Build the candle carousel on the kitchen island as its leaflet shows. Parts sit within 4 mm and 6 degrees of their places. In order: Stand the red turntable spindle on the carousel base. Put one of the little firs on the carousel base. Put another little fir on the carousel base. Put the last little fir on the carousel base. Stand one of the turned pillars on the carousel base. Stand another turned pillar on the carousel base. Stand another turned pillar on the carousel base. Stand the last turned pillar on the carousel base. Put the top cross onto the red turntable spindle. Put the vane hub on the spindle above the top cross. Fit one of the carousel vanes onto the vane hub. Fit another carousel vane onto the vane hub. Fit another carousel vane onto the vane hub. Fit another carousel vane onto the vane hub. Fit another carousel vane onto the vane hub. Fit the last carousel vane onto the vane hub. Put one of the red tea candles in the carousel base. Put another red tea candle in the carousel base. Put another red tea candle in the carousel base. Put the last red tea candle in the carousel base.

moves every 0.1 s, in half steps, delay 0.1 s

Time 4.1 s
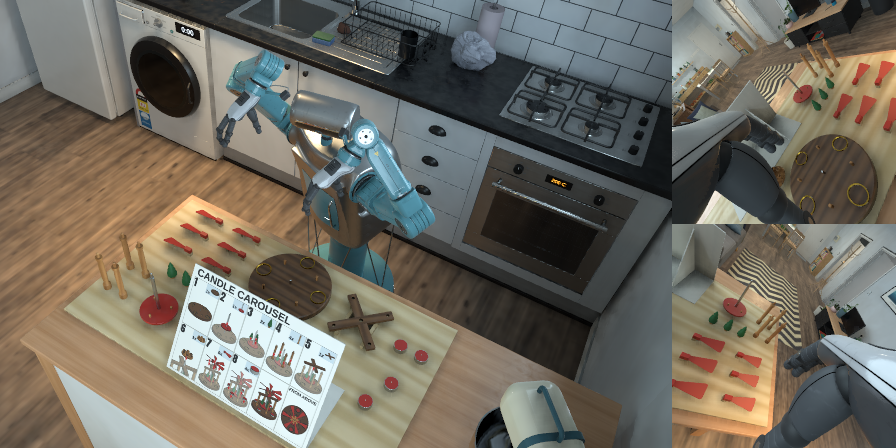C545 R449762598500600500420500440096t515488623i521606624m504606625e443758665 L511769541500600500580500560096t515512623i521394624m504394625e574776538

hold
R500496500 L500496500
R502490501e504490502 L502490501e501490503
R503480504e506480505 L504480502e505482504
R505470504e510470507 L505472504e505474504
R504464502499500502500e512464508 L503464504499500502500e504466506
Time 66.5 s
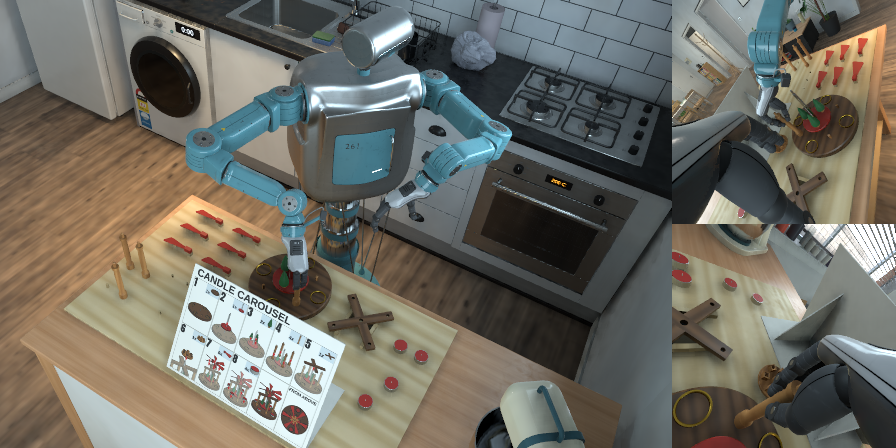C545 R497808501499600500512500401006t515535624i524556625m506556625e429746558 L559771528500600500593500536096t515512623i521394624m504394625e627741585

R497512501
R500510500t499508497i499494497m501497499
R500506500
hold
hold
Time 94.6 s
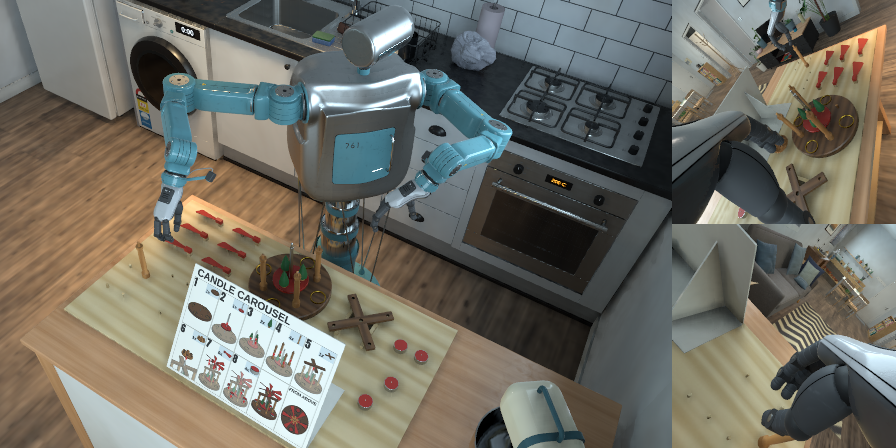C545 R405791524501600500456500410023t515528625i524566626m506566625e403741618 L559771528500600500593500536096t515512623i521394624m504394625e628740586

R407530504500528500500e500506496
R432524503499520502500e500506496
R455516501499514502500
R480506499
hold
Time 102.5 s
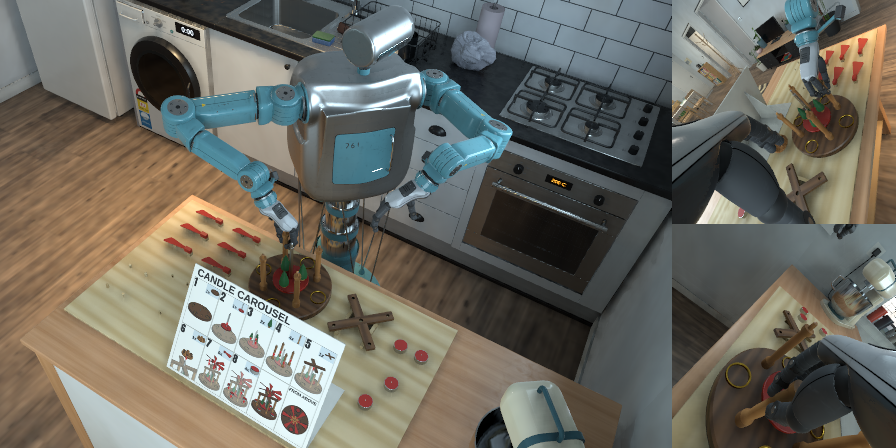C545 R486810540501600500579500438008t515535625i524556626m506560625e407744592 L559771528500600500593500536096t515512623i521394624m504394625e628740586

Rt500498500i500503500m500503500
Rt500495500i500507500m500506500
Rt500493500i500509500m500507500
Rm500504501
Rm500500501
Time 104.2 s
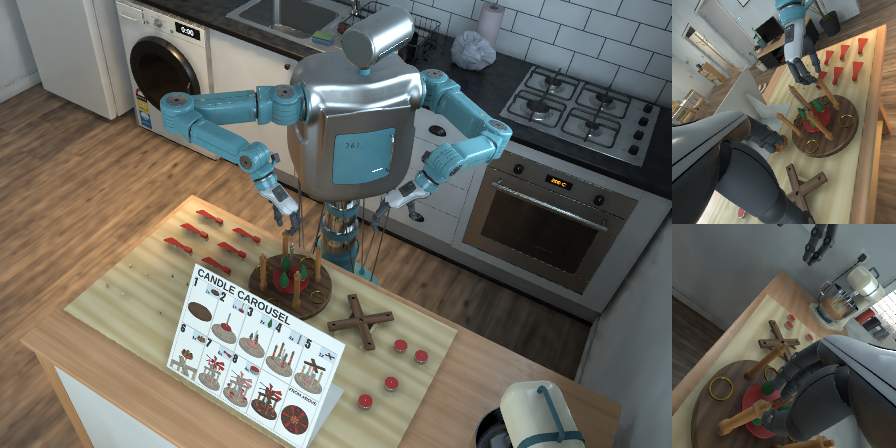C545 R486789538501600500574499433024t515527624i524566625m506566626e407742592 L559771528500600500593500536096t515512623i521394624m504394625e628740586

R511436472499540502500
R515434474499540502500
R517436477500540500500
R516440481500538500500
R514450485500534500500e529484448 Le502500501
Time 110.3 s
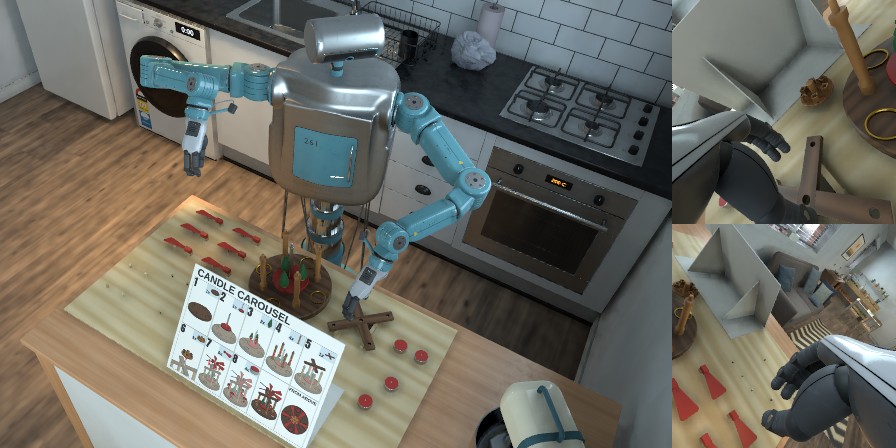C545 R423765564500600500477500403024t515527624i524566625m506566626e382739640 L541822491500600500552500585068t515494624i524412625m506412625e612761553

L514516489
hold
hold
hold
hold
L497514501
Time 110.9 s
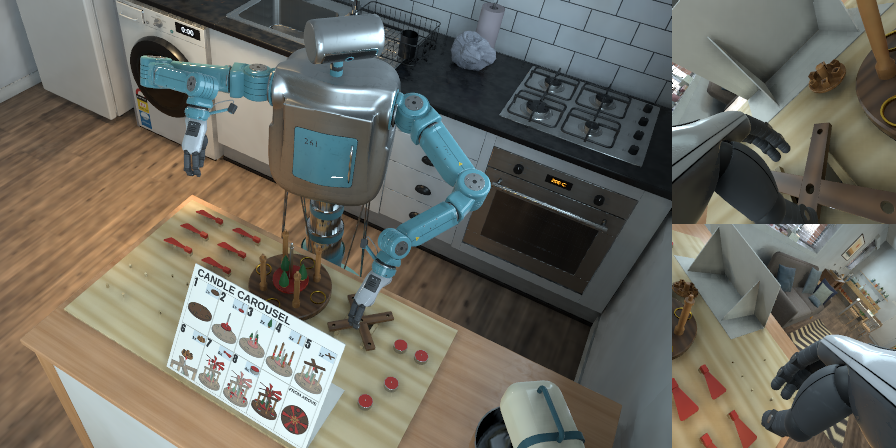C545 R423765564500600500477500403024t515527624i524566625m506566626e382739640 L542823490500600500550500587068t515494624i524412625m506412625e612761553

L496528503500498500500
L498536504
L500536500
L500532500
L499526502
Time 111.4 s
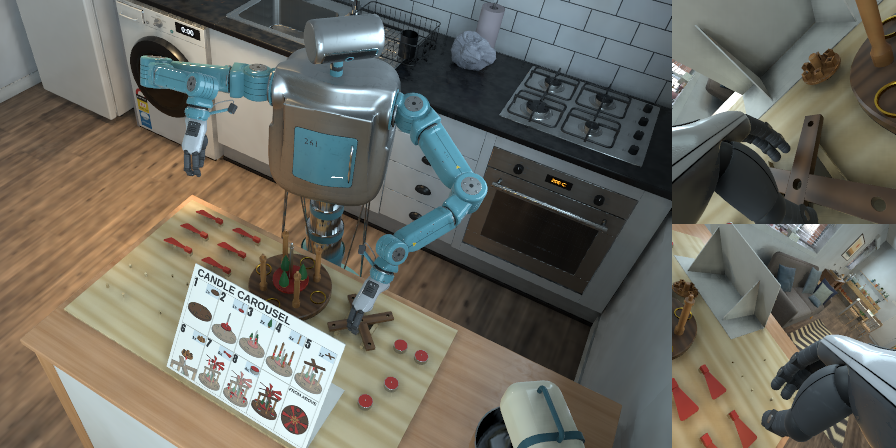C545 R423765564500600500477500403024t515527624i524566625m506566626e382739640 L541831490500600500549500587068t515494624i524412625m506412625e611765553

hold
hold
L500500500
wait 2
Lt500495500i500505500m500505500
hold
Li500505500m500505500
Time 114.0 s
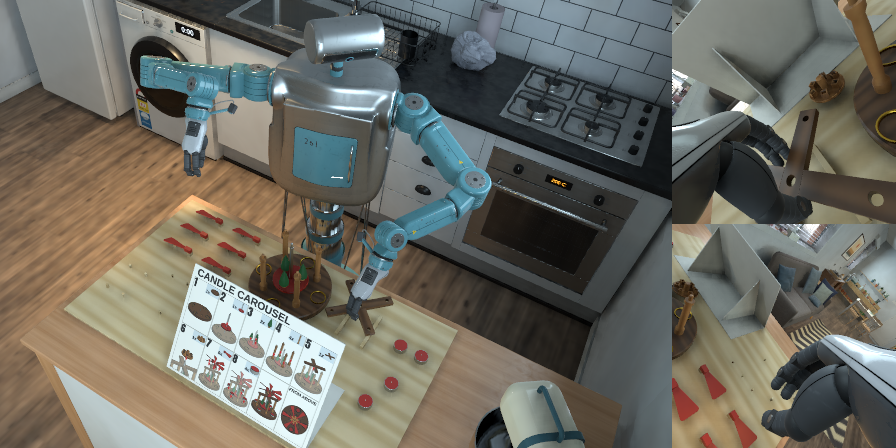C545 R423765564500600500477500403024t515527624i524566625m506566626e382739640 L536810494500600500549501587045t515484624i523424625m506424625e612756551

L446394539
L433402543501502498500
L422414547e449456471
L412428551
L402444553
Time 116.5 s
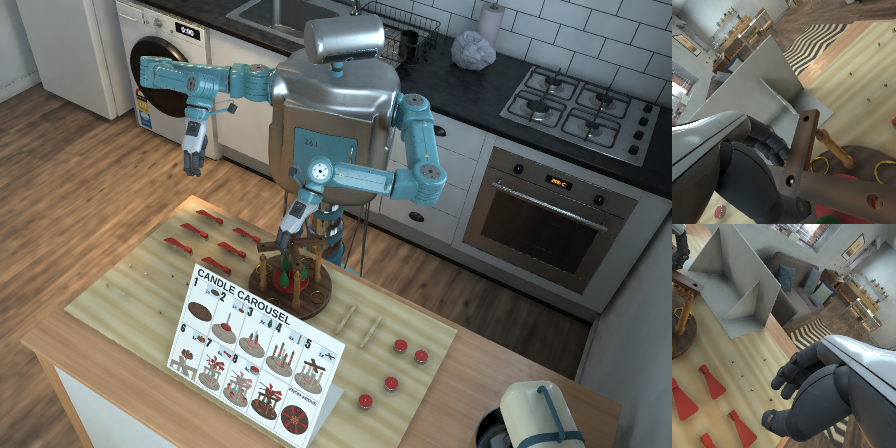C545 R423765564500600500477500403024t515527624i524566625m506566626e382739640 L490790519499600500551500586045t514484624i523425625m507424625e577748540

L500512500
L500512500
L500512500
L500510500
L500510500
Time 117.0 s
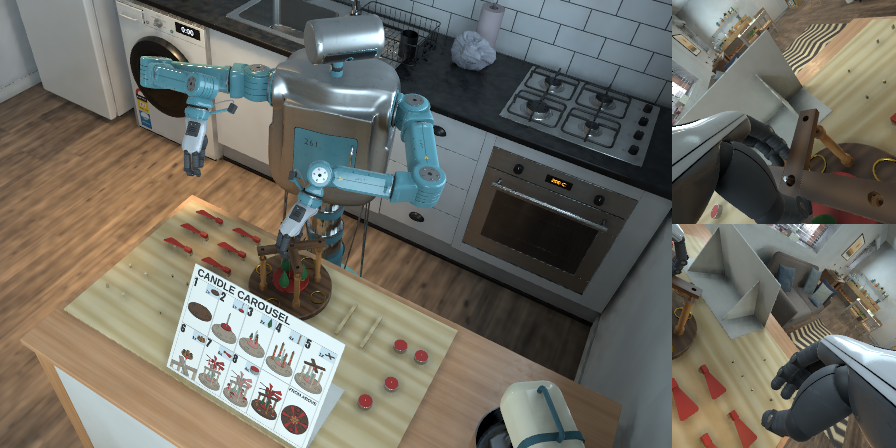C545 R423765564500600500477500403024t515527624i524566625m506566626e382739640 L490793519499600500551500586045t515484624i523425625m507424625e577750540

L500512500
L500512500
L500512500
L500512500
L500512500
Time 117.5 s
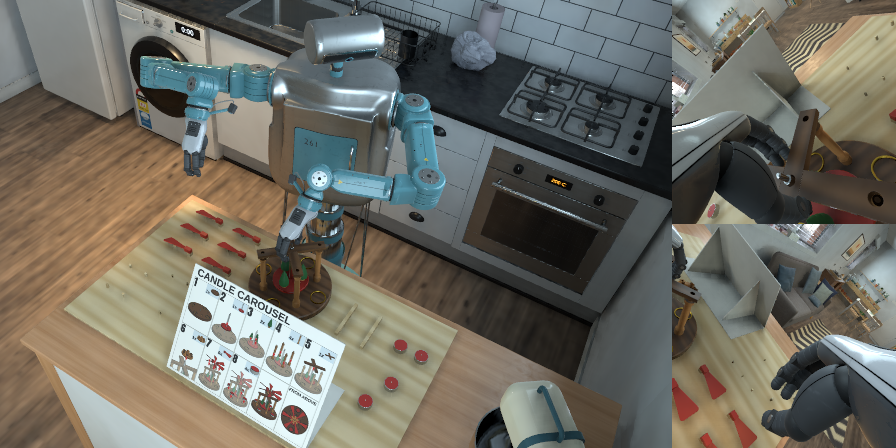C545 R423765564500600500477500403024t515527624i524566625m506566626e382739640 L490796519499600500551500586045t515484624i523425625m507424625e577751540

L500510500
L500510500
L500508500
hold
hold
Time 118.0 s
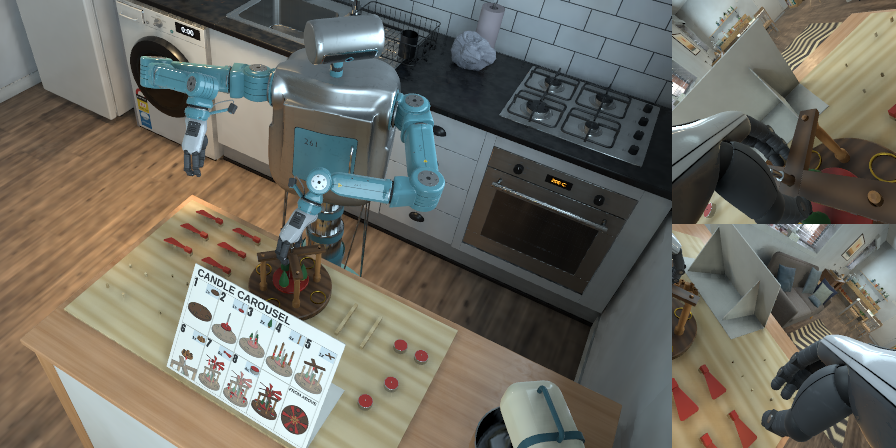C545 R423765564500600500477500403024t515527624i524566625m506566626e382739640 L490799519499600500551500586046t515485624i523424625m507424625e577753541

Lt500490499i501504500m500505499
Lt500497500i500501500m500501500
Lt500501500i500499500m500499500
Lt500501500i500499500m500499500
Lt500502500i500498500m500498500
Lt500502500i500497500m500497500
Lt500506500i500493500m499493500
Lt500507500i500493500m499493500
Lt500504500i501495500
Lm500498500
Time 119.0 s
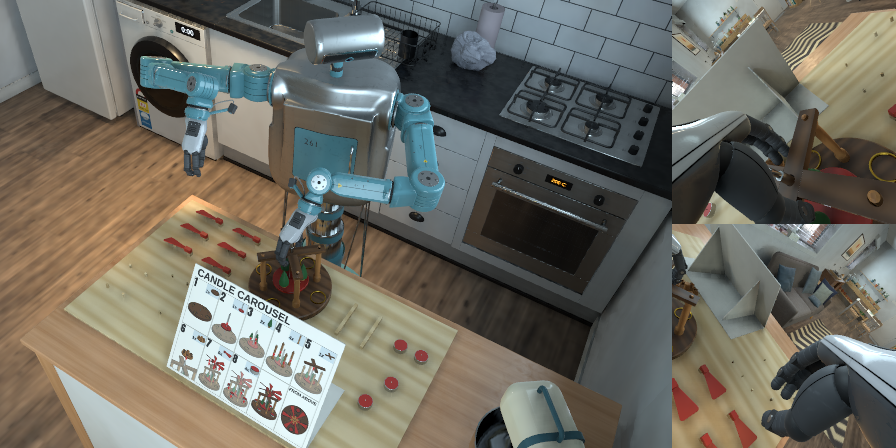C545 R423765564500600500477500403024t515527624i524566625m506566626e382739640 L490799519499600500551500586061t515492624i523416625m506416625e577753541

Lt500499500
hold
hold
L500482500t500496500i500504500m500503500
L504464497t500491500i500509500m500509500
L508450488t500488500i500512500m500512500e505466498
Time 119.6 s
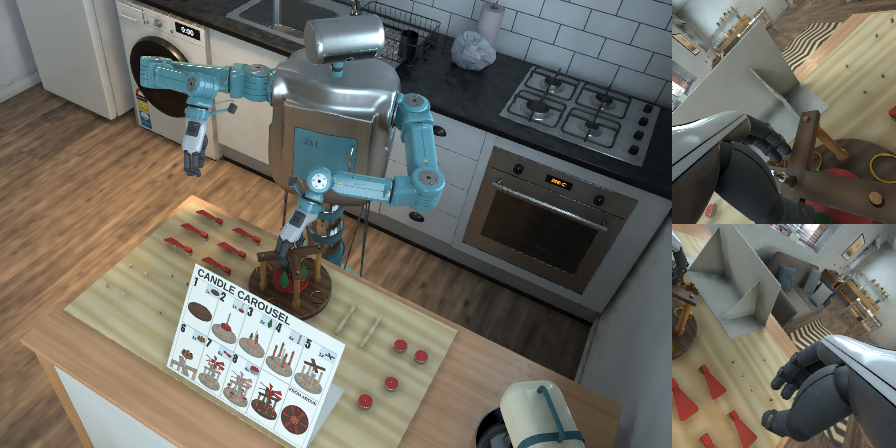C545 R423765564500600500477500403024t515527624i524566625m506566626e382739640 L491795519499600500551500586055t515489624i524419625m506418625e577751540

L518448471t500489500i500512500m500512500
L534462443t500490500i500512500m500512500
L547484420t500491500i500505500m500505500
L545504402500498500500t500497500i500505500m500505500
L536522396t500497500i500502500
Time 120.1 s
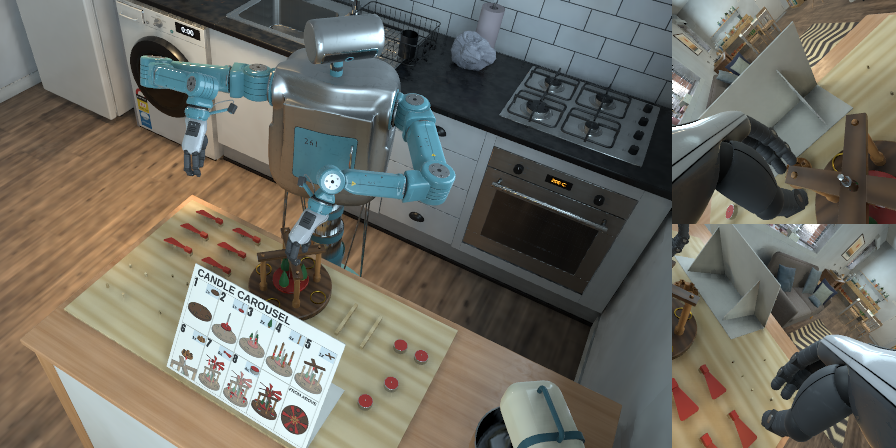C545 R423765564500600500477500403024t515527624i524566625m506566626e382739640 L499788503499600501550500587027t515474624i524433625m506432625e583747541

L520542399
L507560406t501493498i499504499m500503499
L491578421t500499500i500501500m500501500e452530499
L479590437t500499500i500499500
L470590457
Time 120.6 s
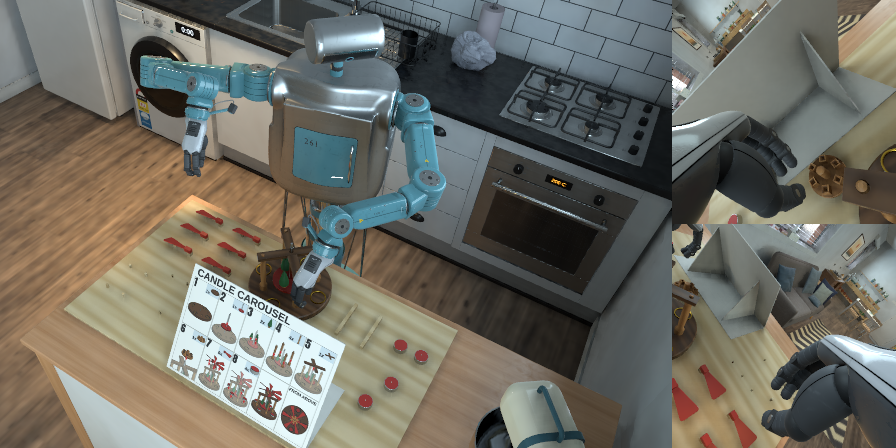C545 R423765564500600500477500403024t515527624i524566625m506566626e382739640 L501804480500600501550499587021t515471624i524436625m506435625e574754541

L467584471498498499500i500499500m500499500
L473562483
L479542492
L488522497
hold
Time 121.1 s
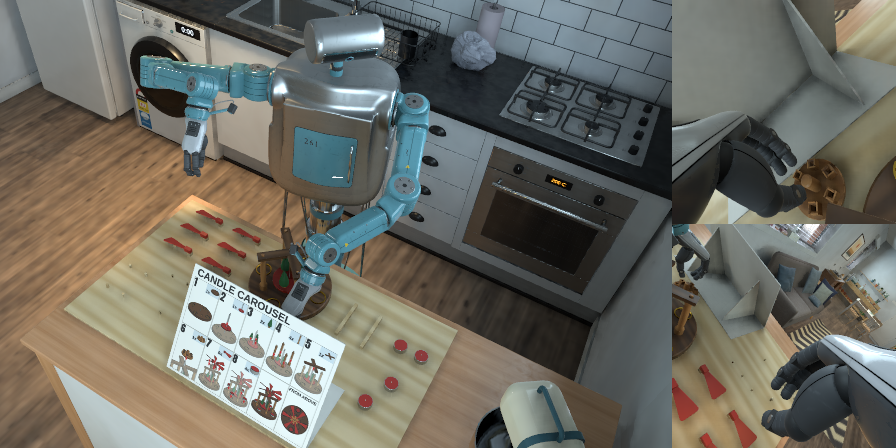C545 R423765564500600500477500403024t515527624i524566625m506566626e382739640 L495819476500600501549499587022t515472624i524435625m506434625e562761543

hold
hold
L496516503498502499500
L494532504
L496536503
L500528500
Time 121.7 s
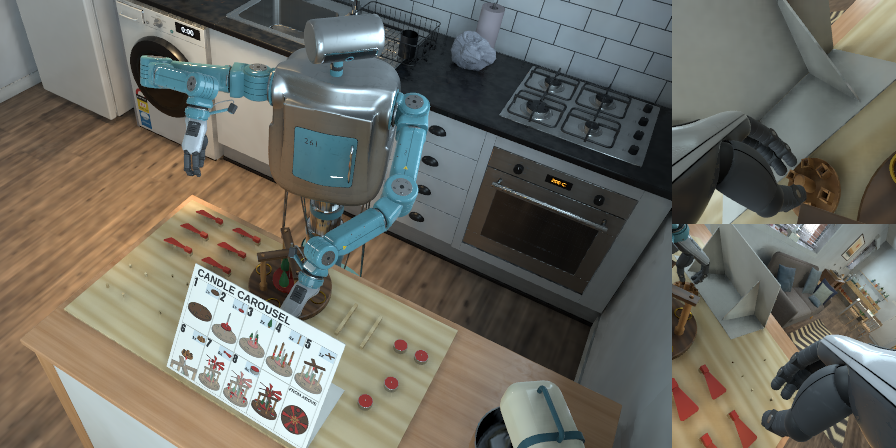C545 R423765564500600500477500403024t515527624i524566625m506566626e382739640 L494823476500600500550500587022t515472624i524435625m506434625e561764544

L500516500499500502500
hold
hold
hold
Lt500495500i500505500m500505500
hold
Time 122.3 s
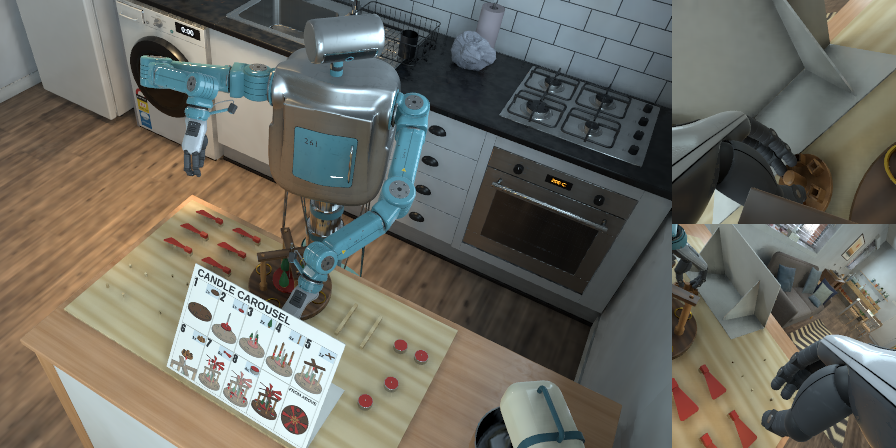C545 R423765564500600500477500403024t515527624i524566625m506566626e382739640 L494826476500600500550500587022t515472624i524435625m506435625e560765544

Lm500505500
Lt500496500i500505500m500505500
Lt500496500i500505500m500505500
Lt500501500i500505500m500500499
Li500505500m500499500
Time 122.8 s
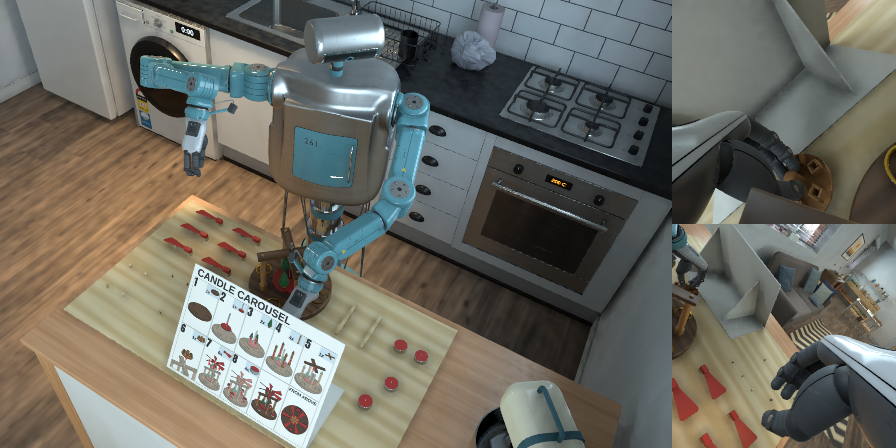C545 R423765564500600500477500403024t515527624i524566625m506566626e382739640 L494826476500600500550501587010t515467625i524443626m506441626e560765544

Lt500496499i500501500m500503499
Lt500491498i499502499m500505499
Lt500492498i499500499
Lt500492498i499501499
L500498500i500502499m500505498
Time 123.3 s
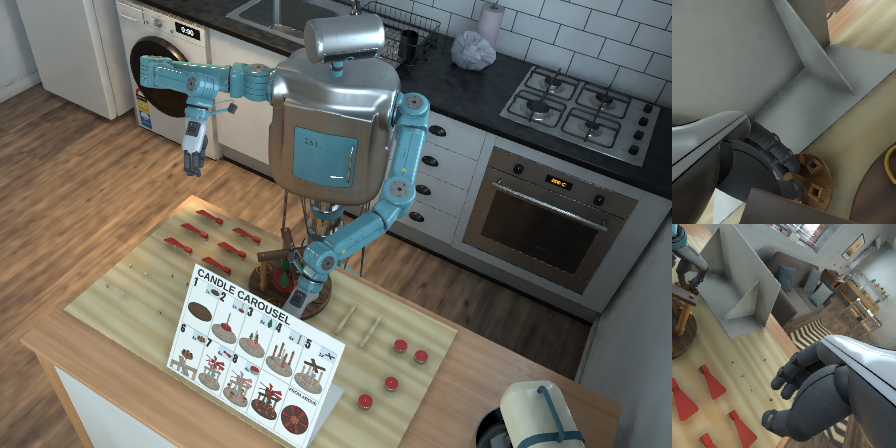C545 R423765564500600500477500403024t515527624i524566625m506566626e382739640 L494826476500600500550500587009t516466624i524444625m506441626e560765544

L500482500
L500460500
L497442501
L493428501e508458488
L488410503t500492498
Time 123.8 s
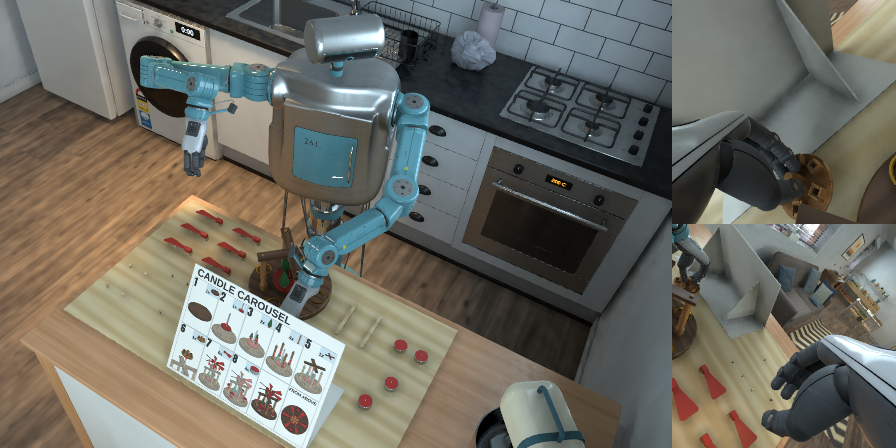C545 R423765564500600500477500403024t515527624i524566625m506566626e382739640 L494817476500600499550501587008t516465624i524444625m507441626e563759542

L483394507m499506498
L482388520
L484390534i499503499
L490398553m500506497
L494410573t500491497m500507497e533450496
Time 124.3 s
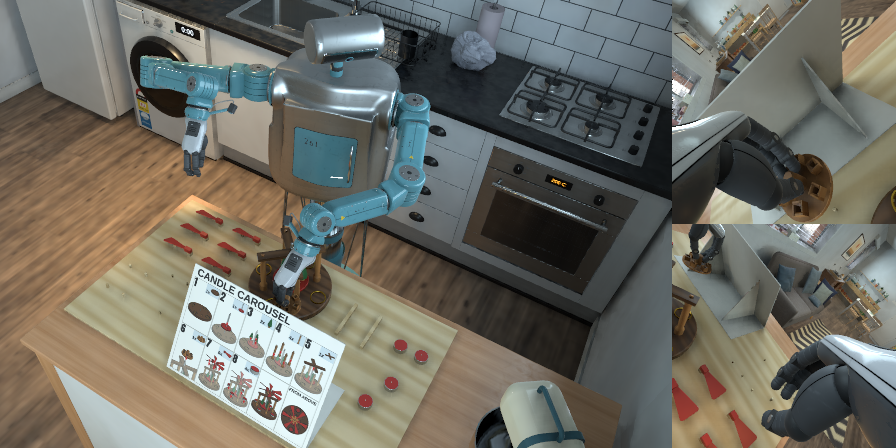C545 R423765564500600500477500403024t515527624i524566625m506566626e382739640 L490789482500600499550501587008t516465624i524444625m506441626e565746541

L499426590e535454497
L502442603e536464499
L507456607503500499500
L507468605
L508484595
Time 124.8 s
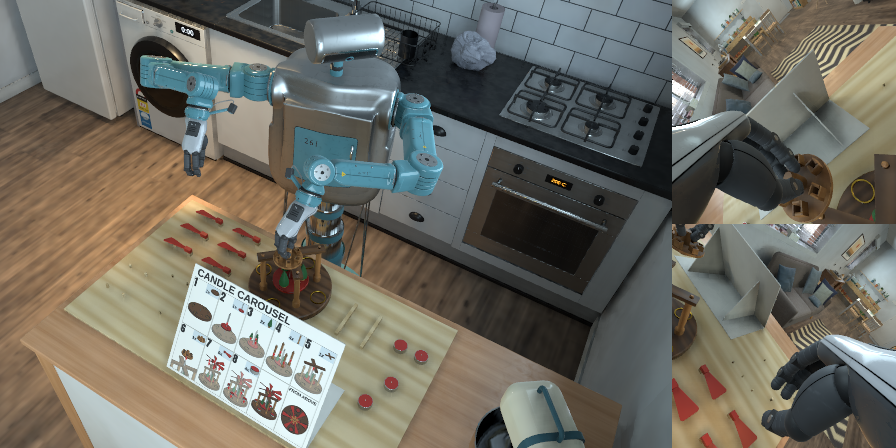C545 R423765564500600500477500403024t515527624i524566625m506566626e382739640 L490773507500600499550501587007t516465624i524444625m506441626e574737540

L508500577
L504518546
L501528521
L499522506
hold
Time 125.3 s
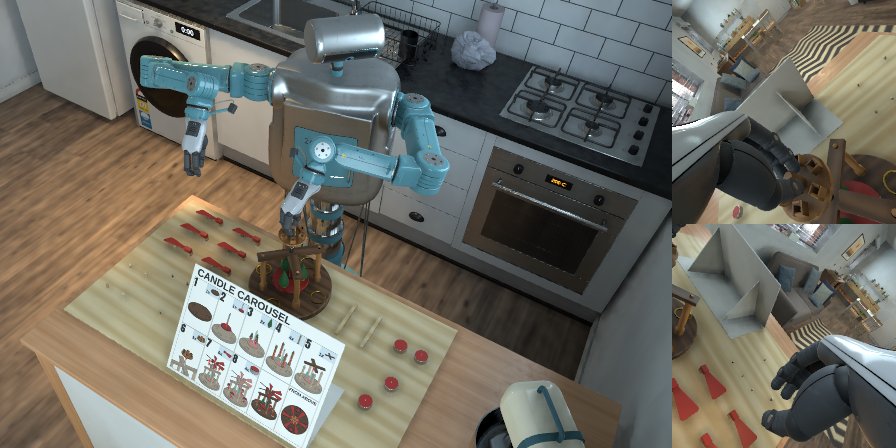C545 R423766564500600500477500403024t515527624i524566625m506566626e382739640 L491775520500600500550500587007t516465624i524444625m506441626e576739540

hold
hold
L499502502498504499500
L498506504495510496500
L497510505495512496500
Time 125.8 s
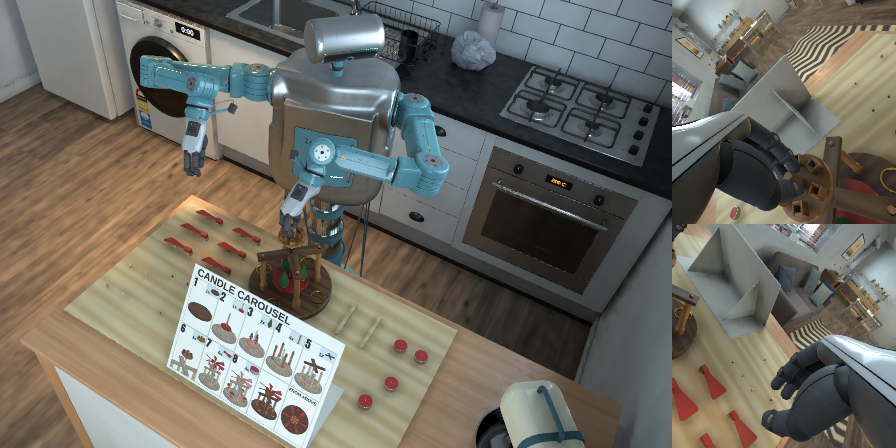C545 R423765564500600500477500403024t515527624i524566625m506566626e382739640 L491776521501600499553501585007t516465624i524444625m506441626e576739540

L496512503496508498500
L500512500
L500512500e504498500
L500512500
L500510500
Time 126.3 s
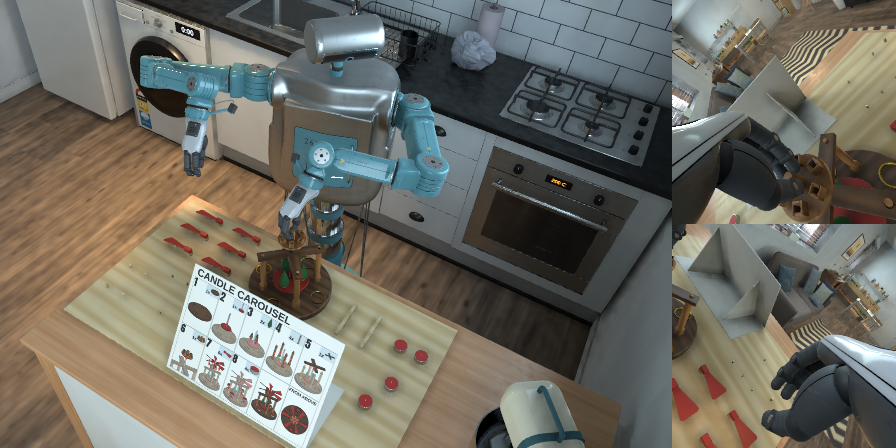C545 R423766564500600500477500403024t515527624i524566625m506566626e382739640 L491779521502600497556502583007t516465624i524444625m506441626e577740540

L500512500
L500512500
L500510500
Li499502499m500508496
hold
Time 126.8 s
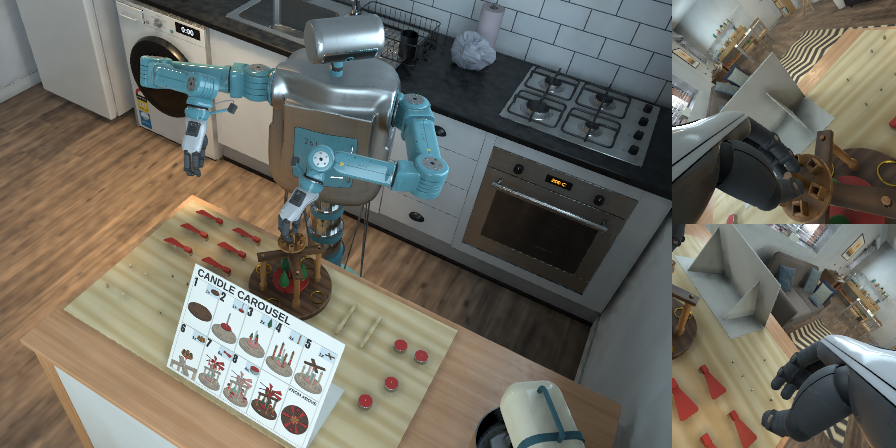C545 R423765564500600500477500403024t515527624i524566625m506566626e382739640 L491781521502600497556502583007t516465624i524444625m506441626e577741540

hold
Lt500495499i500501500m500504498
Lt500499500i500501500m500501500
Lt500501500i500499500m500499500
Lt500501500i500498500m500498500
Lt500502500i500497500m500498500
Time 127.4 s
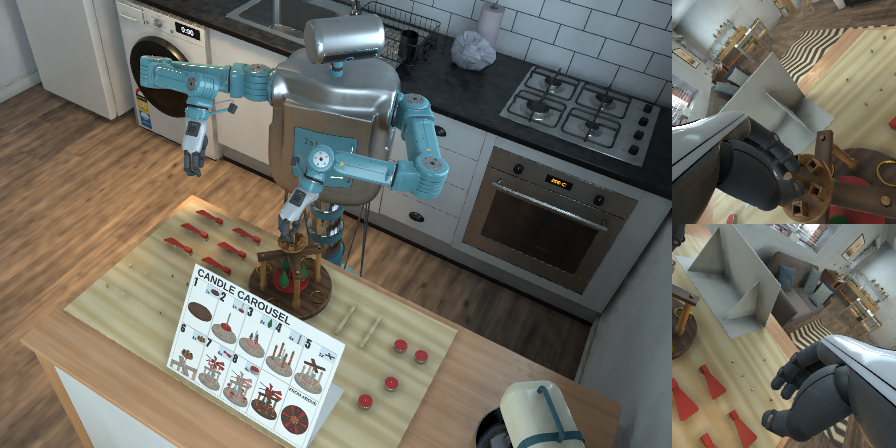C545 R423765564500600500477500403024t515527624i524566625m506566626e382739640 L491781521502600497556501583010t516467625i524444625m507440626e577741540

Lt500502500i500497500m500497500
Lt500505500i500494500m500495500
Lt500503499i500494500m500496499
Lt500502500m500498500
hold
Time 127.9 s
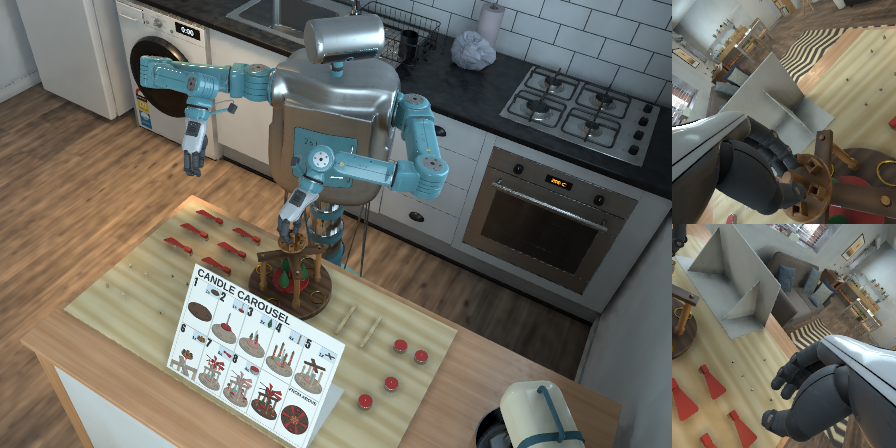C545 R423765564500600500477500403024t515527624i524566625m506566626e382739640 L491782521502600497556501583020t516471624i524436625m507435625e577741540

hold
Lm500501500
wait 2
Ri500501500
Rt500493501i499509502m499493495
Rt500480502i497522502m499482480
Rt501471501i496532500m499480465
Rt501470498i495528497m500486458
